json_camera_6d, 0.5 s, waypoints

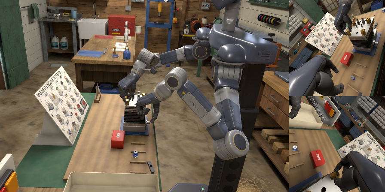R -84 24 1231, -5 91 40, -82 20 -55, 2, tips 4 34 123, 17 57 125, 6 44 67, -10 40 59, -21 40 53. L 13 92 1019, -6 91 41, 84 27 -48, 19, tips 14 -24 124, 15 -72 125, 6 -44 74, -10 -40 66, -21 -39 60. Base. Camera 722, 6 -91 -41
{"right": {"position": [-0.084, 0.024, 1.231], "rotation": [0.577, 0.356, -0.735, -0.815, 0.196, -0.545], "gripper": 0.002, "thumb": [0.004, 0.034, 0.123], "index": [0.017, 0.057, 0.125], "middle": [0.006, 0.044, 0.067], "ring": [-0.010, 0.040, 0.059], "little": [-0.021, 0.040, 0.053]}, "left": {"position": [0.013, 0.092, 1.019], "rotation": [0.545, -0.313, 0.778, 0.837, 0.266, -0.479], "gripper": 0.019, "thumb": [0.014, -0.024, 0.124], "index": [0.015, -0.072, 0.125], "middle": [0.006, -0.044, 0.074], "ring": [-0.010, -0.040, 0.066], "little": [-0.021, -0.039, 0.060]}, "base": [0.000, 0.000, 0.000]}

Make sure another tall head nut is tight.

{"right": {"position": [-0.085, 0.023, 1.232], "rotation": [0.463, 0.386, -0.798, -0.885, 0.148, -0.442], "gripper": 0.000, "thumb": [0.027, 0.069, 0.106], "index": [0.023, 0.028, 0.109], "middle": [0.006, 0.045, 0.063], "ring": [-0.011, 0.042, 0.056], "little": [-0.021, 0.041, 0.051]}, "left": {"position": [0.013, 0.093, 1.019], "rotation": [0.544, -0.315, 0.777, 0.837, 0.265, -0.479], "gripper": 0.019, "thumb": [0.015, -0.024, 0.124], "index": [0.015, -0.071, 0.126], "middle": [0.006, -0.044, 0.074], "ring": [-0.010, -0.040, 0.066], "little": [-0.021, -0.039, 0.060]}, "base": [0.000, 0.000, 0.000]}
